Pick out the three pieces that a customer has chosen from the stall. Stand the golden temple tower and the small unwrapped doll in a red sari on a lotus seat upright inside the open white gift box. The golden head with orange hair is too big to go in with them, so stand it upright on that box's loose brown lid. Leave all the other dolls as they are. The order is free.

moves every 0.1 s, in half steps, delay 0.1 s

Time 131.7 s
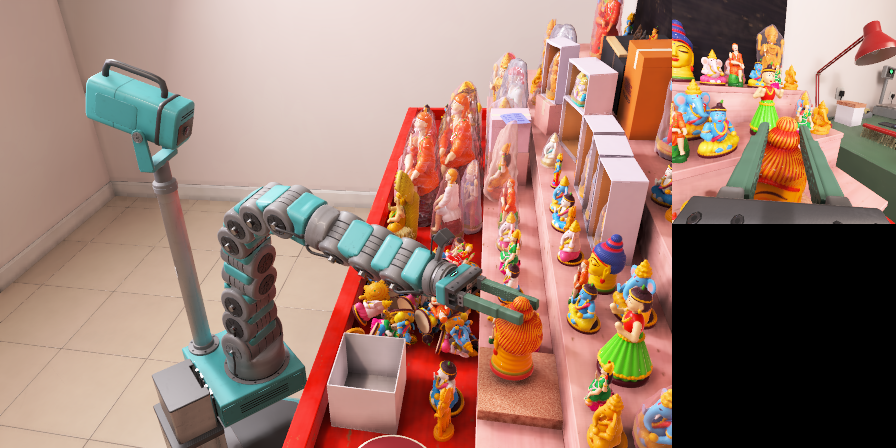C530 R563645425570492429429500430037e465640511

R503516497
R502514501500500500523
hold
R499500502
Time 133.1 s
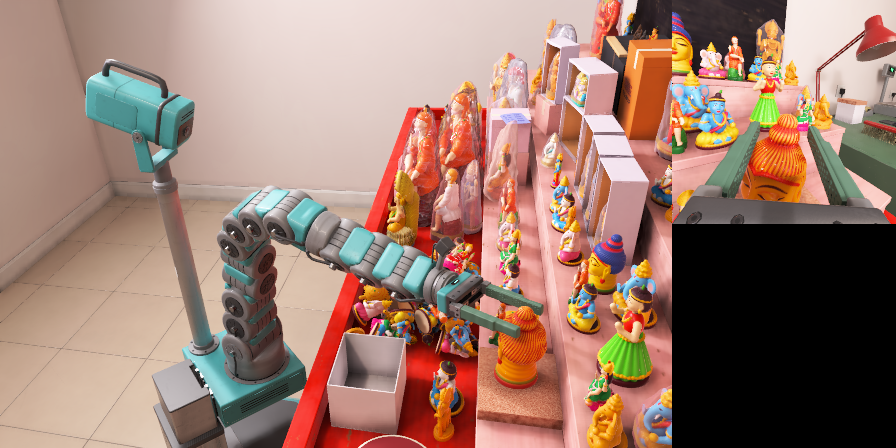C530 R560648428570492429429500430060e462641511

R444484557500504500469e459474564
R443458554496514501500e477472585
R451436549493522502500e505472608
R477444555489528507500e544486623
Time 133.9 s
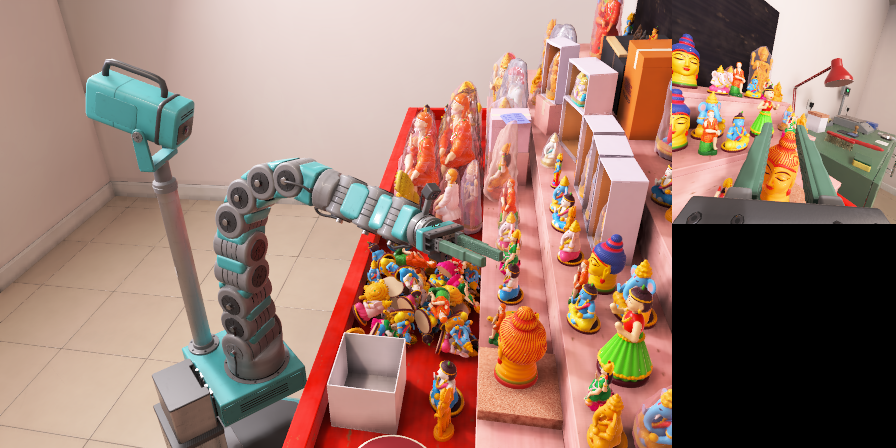C530 R555635451554486417416487448029e467636544

R578458561489500501500
R569448564493500495500
R563440564496500492500
R557438568501500492500
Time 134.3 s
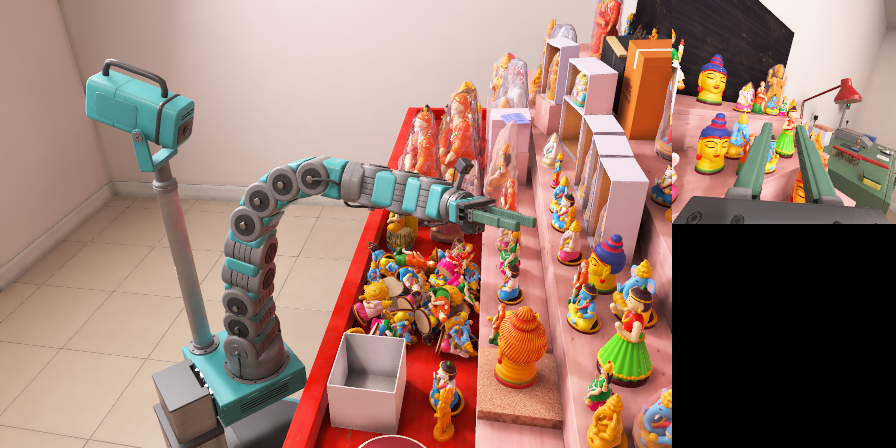C530 R573624467553480417415484450029e480637549

R549436572505502491500
R547448578515500493500
R545462583523498495500
R543484589529494502500
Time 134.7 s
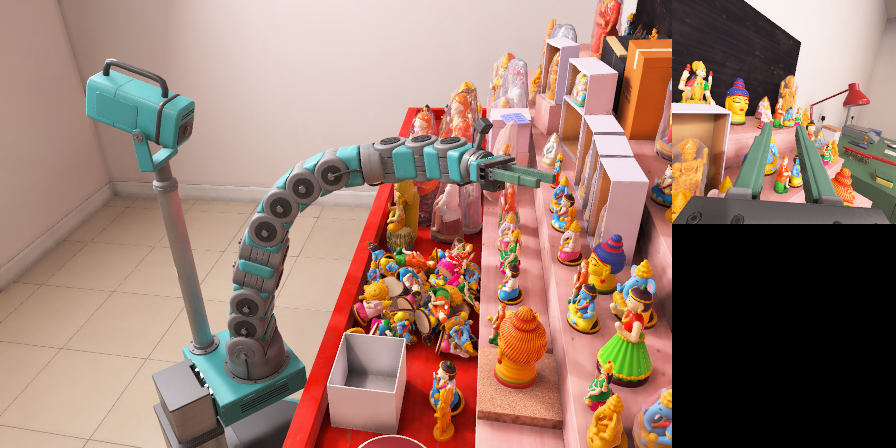C530 R583614481552486416414492449029e487636552

R542500593530488506500
R540510598526482509500
R541514601524478510500
R539510602520474509500
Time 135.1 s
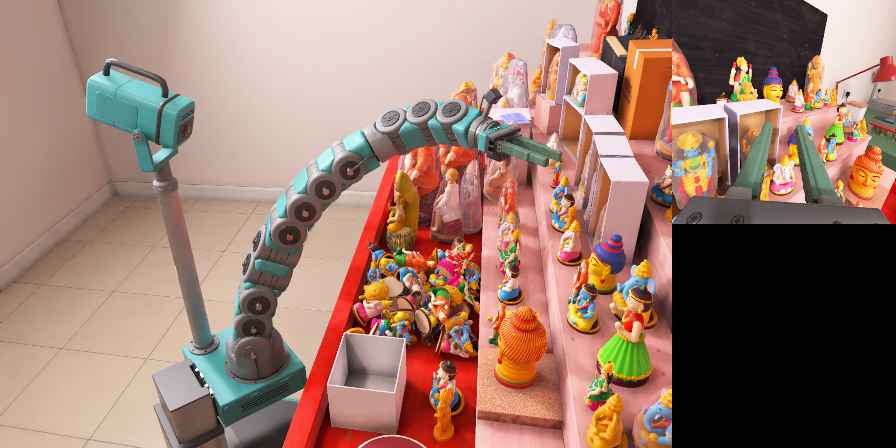C530 R593615503561507421421498439029e494635560

R540508605514472507500
R538506604511470506500
R535502605507468505500
R534494605504468501500
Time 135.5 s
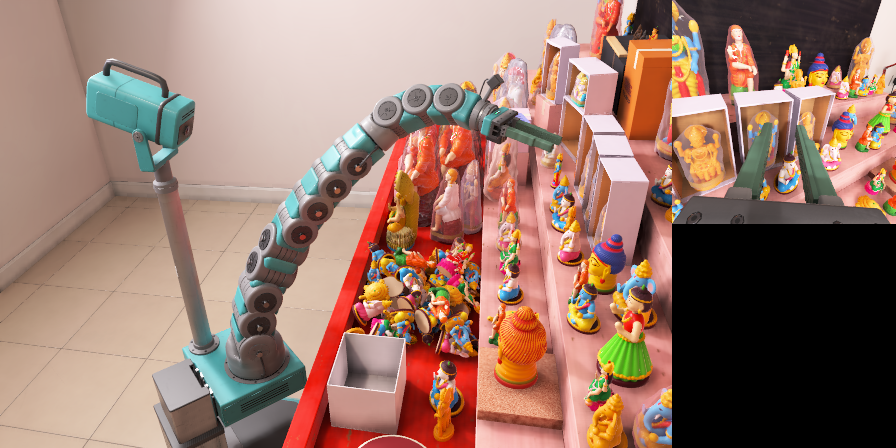C530 R602617526576518437436501423029e497636568

R535492605503466499500
R539494607499464497500
R539492602498464495500
R542500593495464490500
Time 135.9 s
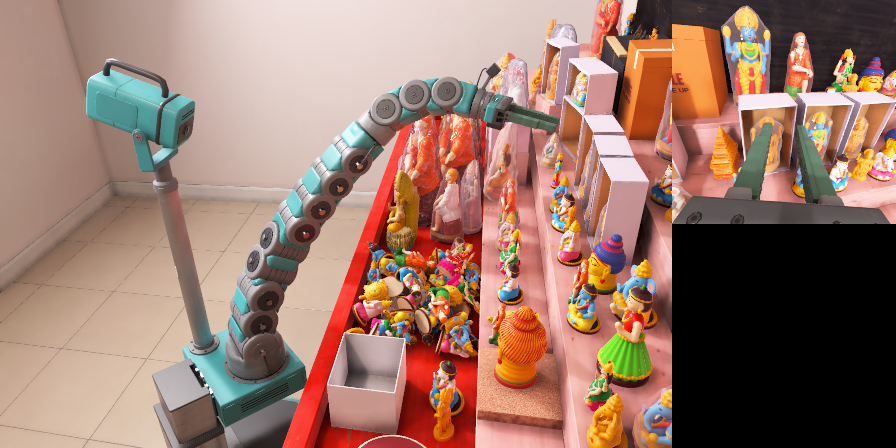C530 R610616550589518458457502410029e497637574

R543510576494464487500
R542532555494466485500
R538544536496468486500
R528548522497474490500
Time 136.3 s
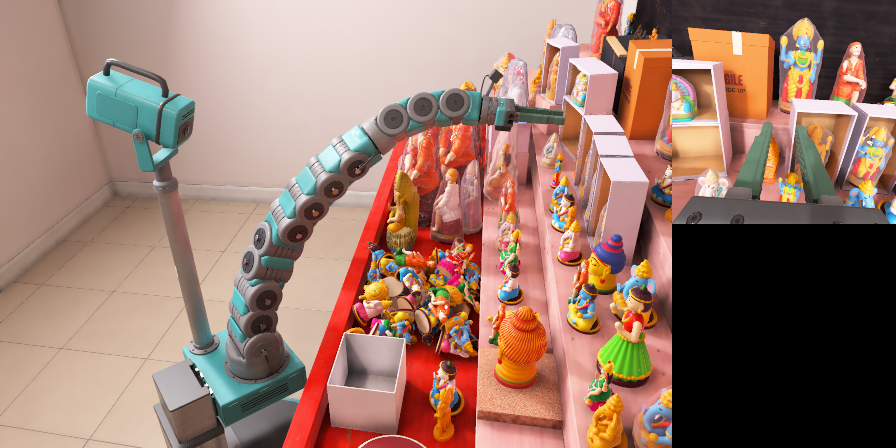C530 R620622566598508483483501401029e495638567

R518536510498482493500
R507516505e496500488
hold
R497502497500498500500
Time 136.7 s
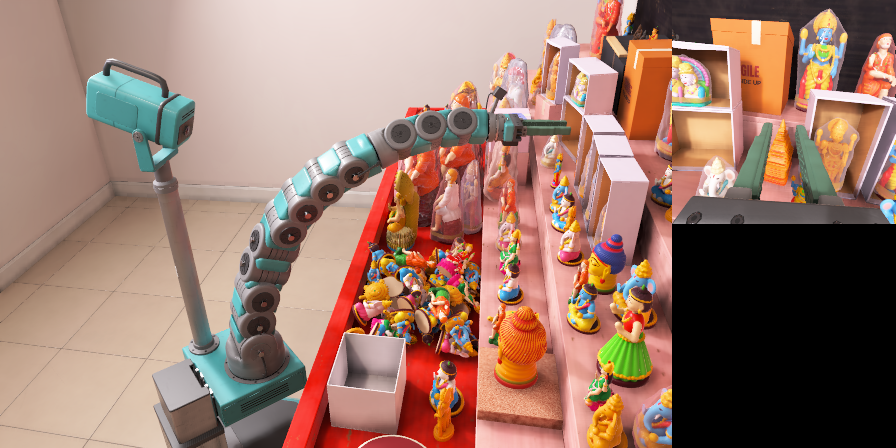C530 R623627567599504491491500400029e495638564

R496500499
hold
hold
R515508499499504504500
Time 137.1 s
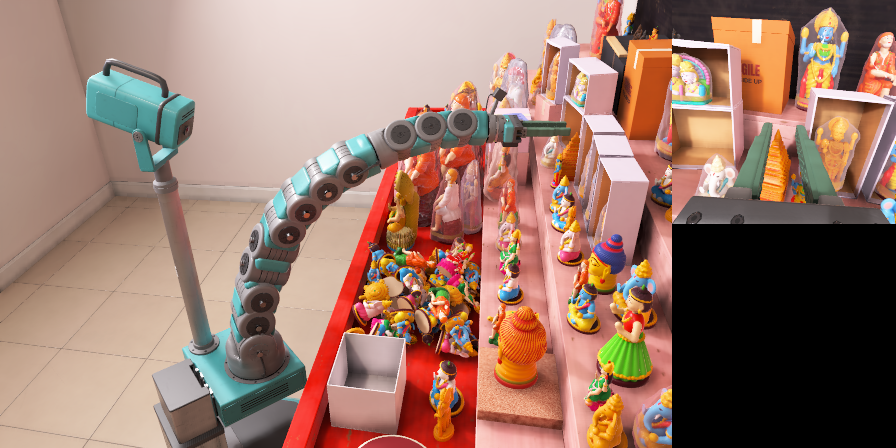C530 R623627567600504491491501400029e494638563

R532518498500510506500
R544524501501510509500
R543520498500510506500
R537516496
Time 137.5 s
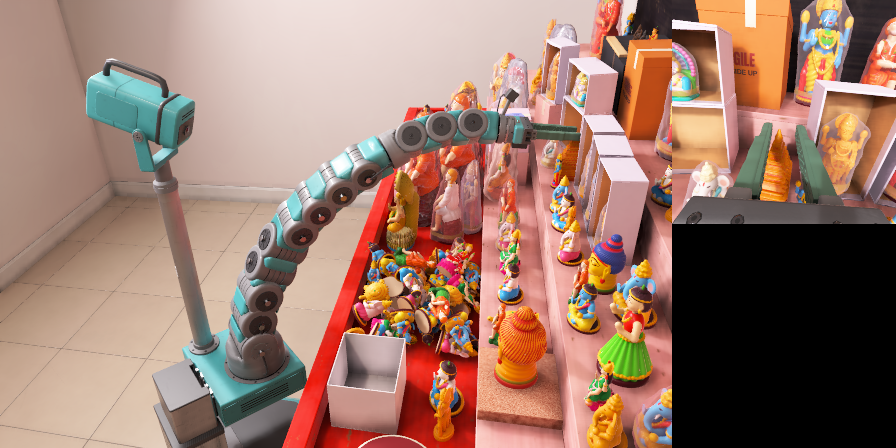C530 R630632567598510486486500401029e502642568

R529512495
R515500494
hold
R500500500500500500500
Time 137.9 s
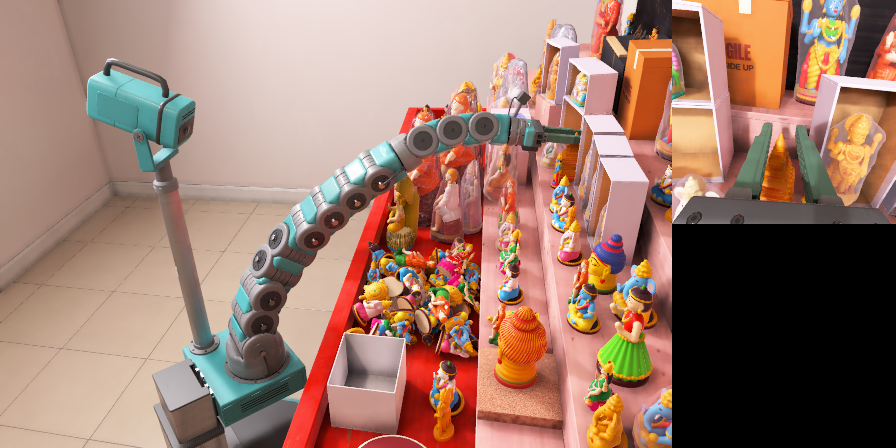C530 R636633567598510484484500401029e510648571

R500500500500500500471
hold
hold
hold
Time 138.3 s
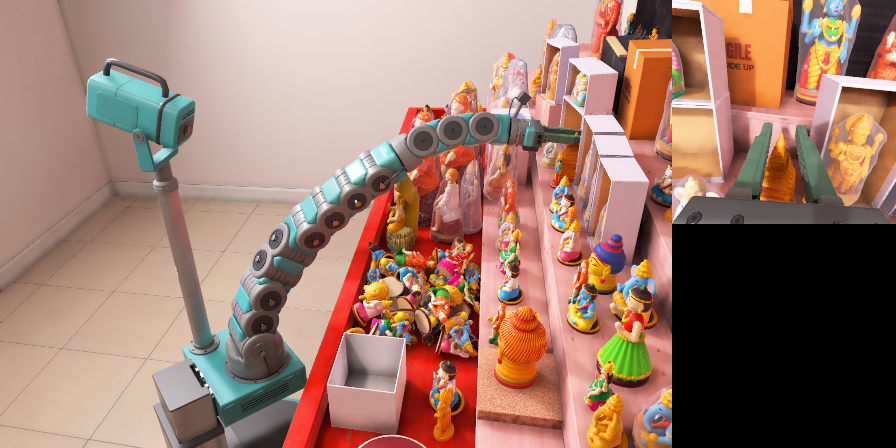C530 R636633567598510484484500401026e510648572

hold
hold
hold
hold
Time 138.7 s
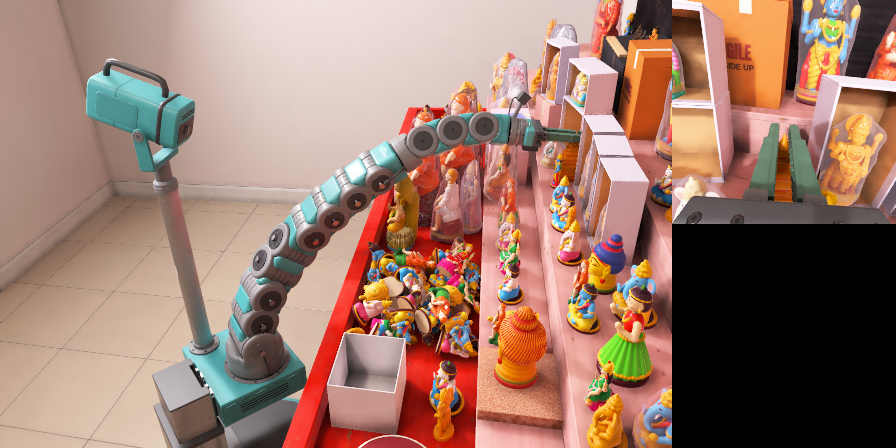C530 R636633567598510484484500401011e510648572

R498496499
R496484501501502498500
R492468506500502494500
R485448512498504489500
R480434514497506484500
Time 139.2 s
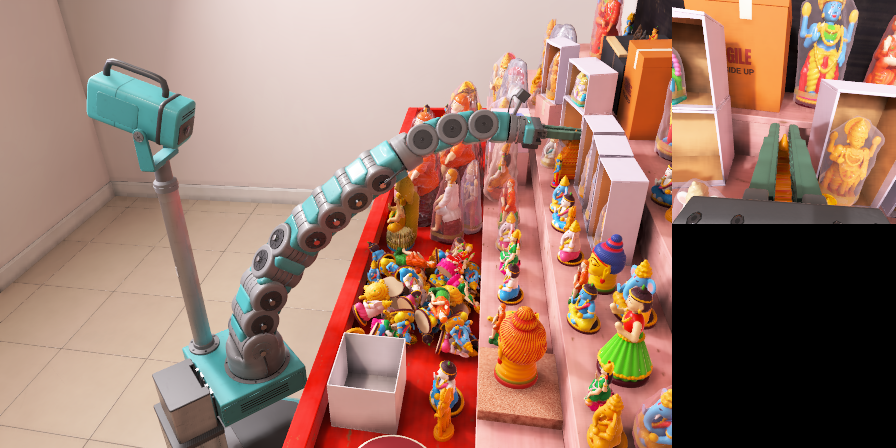C530 R635631567598509483483500401011e510648573

R473424516496504482500
R468424514496504482500
R470436509497504484500
R478456507498502489500
